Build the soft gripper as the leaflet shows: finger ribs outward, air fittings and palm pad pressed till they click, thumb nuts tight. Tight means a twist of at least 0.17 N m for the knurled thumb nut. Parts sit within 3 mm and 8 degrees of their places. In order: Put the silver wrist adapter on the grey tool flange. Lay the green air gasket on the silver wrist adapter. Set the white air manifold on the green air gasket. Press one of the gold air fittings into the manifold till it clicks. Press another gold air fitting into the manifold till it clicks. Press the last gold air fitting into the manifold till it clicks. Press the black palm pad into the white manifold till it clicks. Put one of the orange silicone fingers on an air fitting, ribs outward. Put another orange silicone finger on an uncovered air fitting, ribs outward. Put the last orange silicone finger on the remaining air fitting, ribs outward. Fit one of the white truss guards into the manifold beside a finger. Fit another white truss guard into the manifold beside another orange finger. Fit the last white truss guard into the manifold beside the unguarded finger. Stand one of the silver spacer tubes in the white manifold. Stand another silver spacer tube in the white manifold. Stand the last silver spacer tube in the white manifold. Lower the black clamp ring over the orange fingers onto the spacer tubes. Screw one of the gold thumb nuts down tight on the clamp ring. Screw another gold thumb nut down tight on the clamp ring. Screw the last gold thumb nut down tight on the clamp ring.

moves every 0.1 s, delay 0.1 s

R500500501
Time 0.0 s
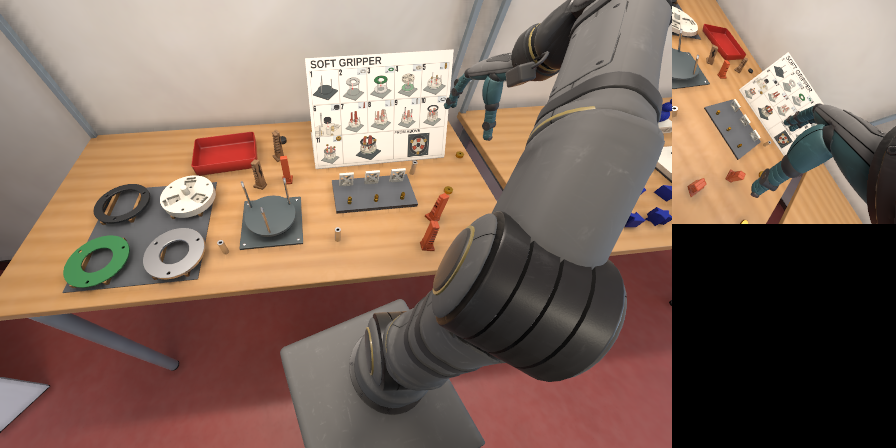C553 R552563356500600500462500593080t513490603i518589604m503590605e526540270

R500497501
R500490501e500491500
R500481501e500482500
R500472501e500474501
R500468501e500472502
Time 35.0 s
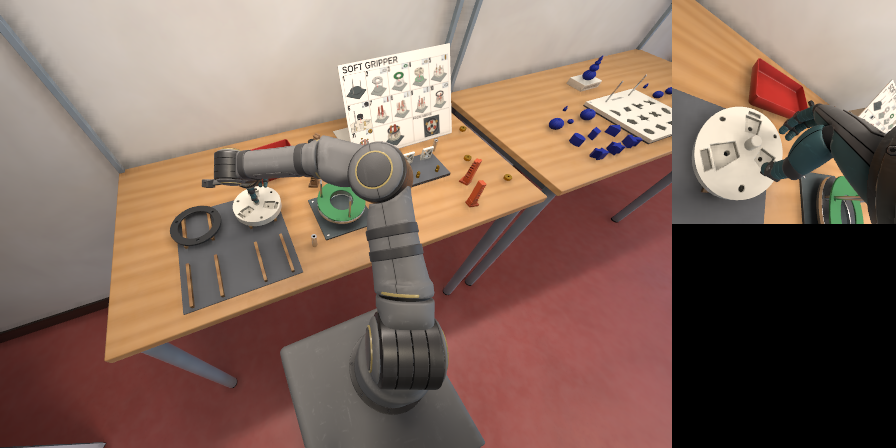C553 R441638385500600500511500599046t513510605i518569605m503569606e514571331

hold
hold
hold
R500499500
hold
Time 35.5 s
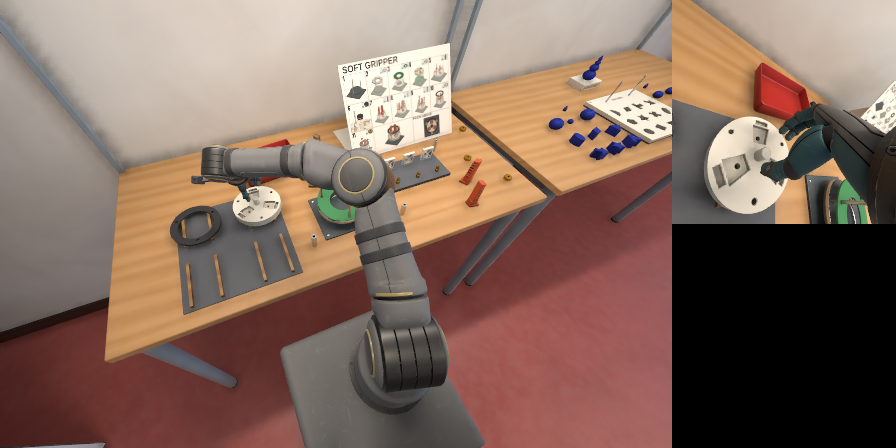C553 R437638386500600500514500599046t513510605i518569605m503569606e508575331

hold
Rt500505500i500495500m500495500
hold
Ri500495500m500495500
Rt500504500i500496500m500496500
Rt500509499i500494500m500496499
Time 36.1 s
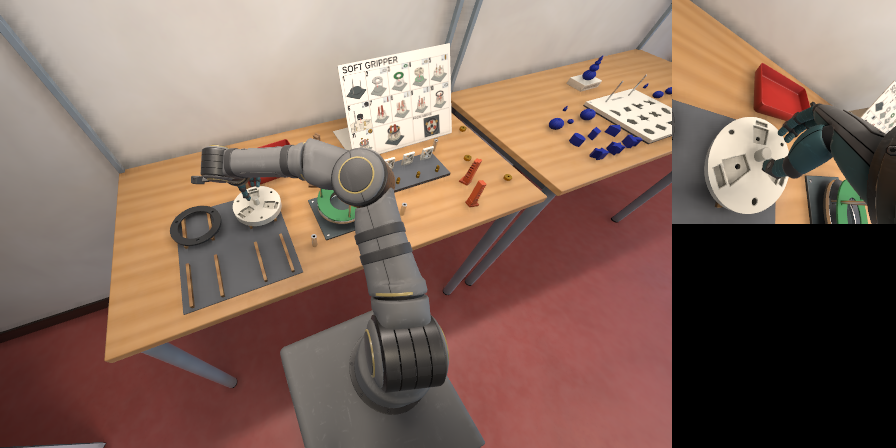C553 R437638386500600500514500599037t513514605i518564605m503564606e508575331

Rt500501500i500499500m500498500
Rt500507499i500496499m500497499
Rt500498500i500501500m501500500
R501504500
R501512501
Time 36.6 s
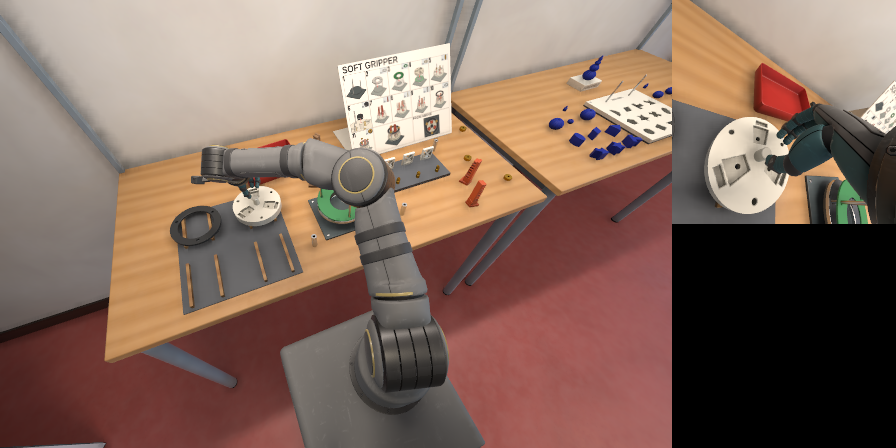C553 R437638386500600500514500599028t513520604i518560605m503561605e508575331

R501519501m500501500
R501523501
R501522500
R501519500
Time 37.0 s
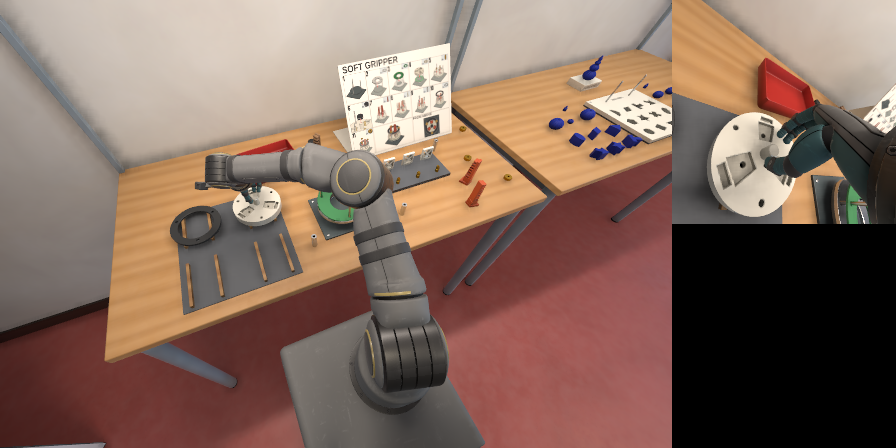C553 R437644386500600500514500599031t513517604i518561605m504562605e507577332

R501513500
hold
hold
hold
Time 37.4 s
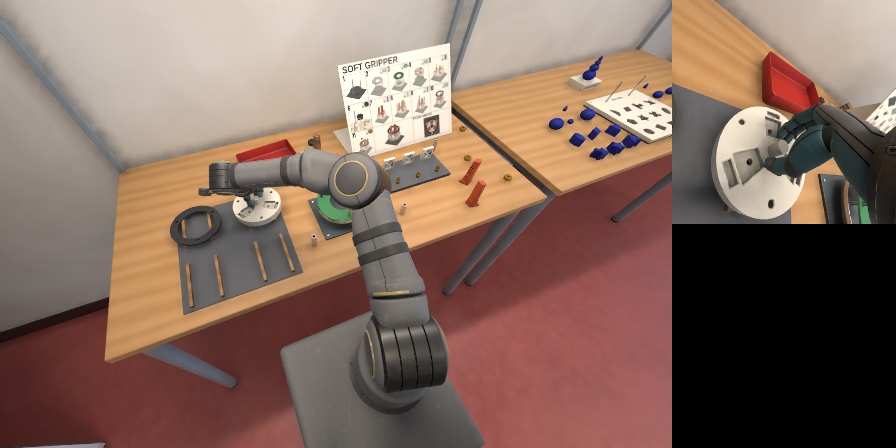C553 R437648386500600500514500599031t513517604i518561605m504562605e507578333

hold
Rt500504500i500496500m500496500
hold
Rt500504500i500496500m500495500
Rt500504500i500496500m500495500
Ri500496500m500496500
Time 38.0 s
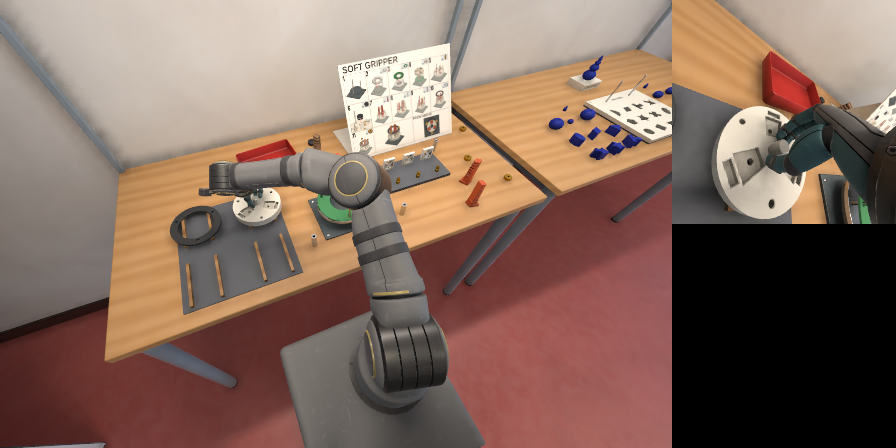C553 R437648386500600500514500599024t513521604i518557605m504558605e507578333

Rt500503500i500496500m500495500
Rt500503500i500496500m500495500
Rt500503500i500496500m500495500
Rt500503500i500496500m500495500
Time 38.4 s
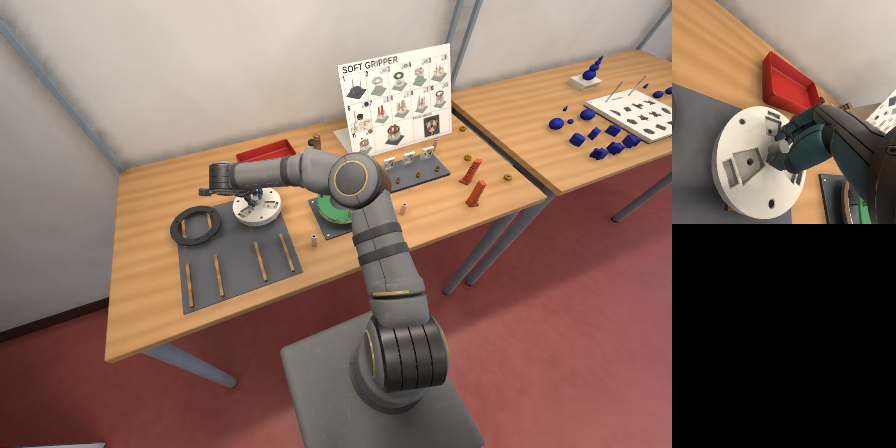C553 R437648386500600500514500599016t513524604i518553605m504553605e507578333

Rt499499500i500495500m500501500
Rt500503499i500498499m500499499
R500500500t500509497i500496498m500498498
Rt501514496i499494497m500495498
Rt501510497i499495498m500497499
Rt501509498
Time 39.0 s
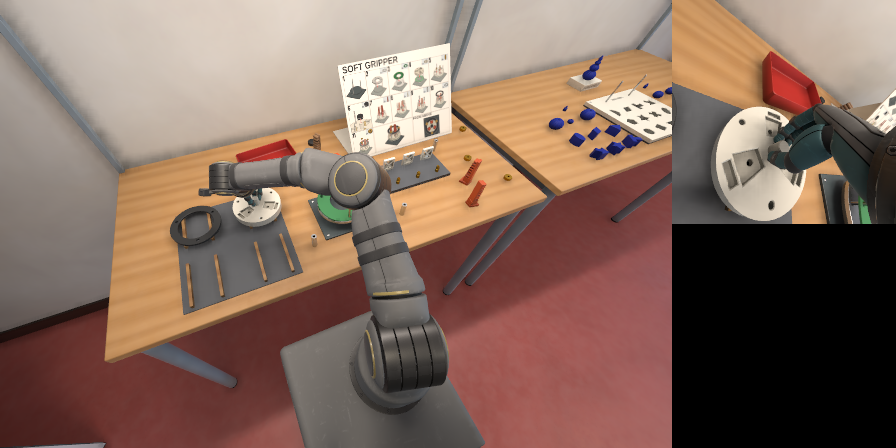C553 R437648386500600500514500599011t513526604i518550605m504550605e506578333

hold
Rm500496499
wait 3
R501492500
R502479500e505493498
R508463500e512485495
R517451500e521477492
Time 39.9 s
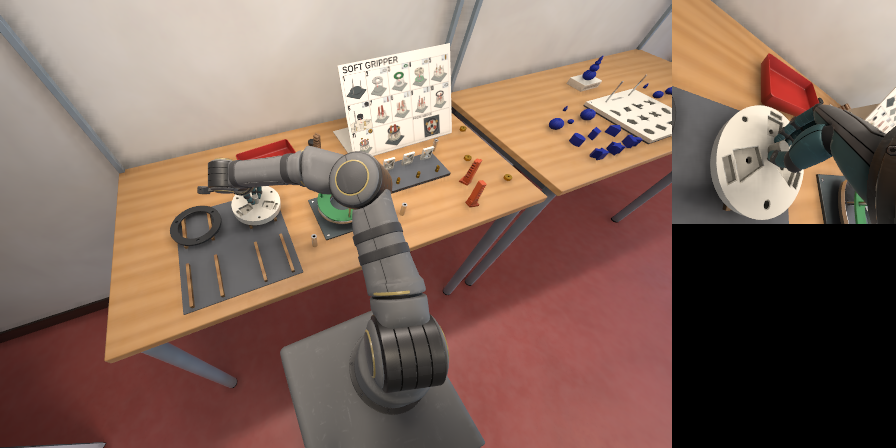C553 R437645386500600500514500599011t513526604i517550605m503550605e507578332

R530446500501500500500t500509497e530470488
R541446500t500511497i500494498m500496498e538467485
R550450499t500512496i500493498
R557454499t500513496i500492498m500495498
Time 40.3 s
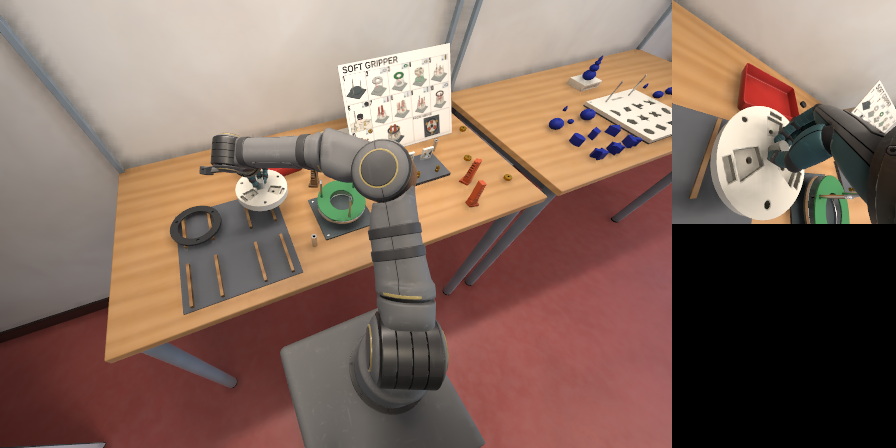C553 R446629386500600501514499599011t513527604i517550605m503550605e515569329

R562459499t500514496m501494498
R566465498i500491497e550475469
R569472498e551481467
R572480498e551487466
